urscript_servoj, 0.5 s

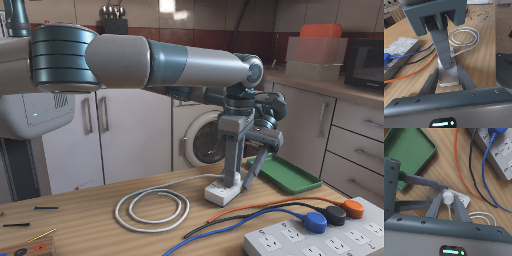R joints 100 13 -104 63 -75 84 -122, 732 -73 45, 0 0 -100, -18 -98 0, 36. L joints 81 3 -75 27 125 -89 89, 736 -47 22, -30 -73 -61, -93 38 0, 55. Torso joints 543. Camera 791 -654 374, -26 91 -34, 96 29 2
servoj([1.7486, 0.2325, -1.8191, 1.1012, -1.3133, 1.4703, -2.1314]) # right
rq_move(183) # right
servoj([1.4067, 0.0588, -1.3025, 0.4628, 2.1783, -1.5561, 1.5508]) # left
rq_move(146) # left
set_torso([0.543])

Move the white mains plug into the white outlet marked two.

servoj([1.7788, 0.2315, -1.8051, 1.0933, -1.2992, 1.5035, -2.1358]) # right
rq_move(202) # right
servoj([1.3968, 0.0603, -1.3149, 0.4755, 2.1595, -1.5407, 1.5507]) # left
rq_move(166) # left
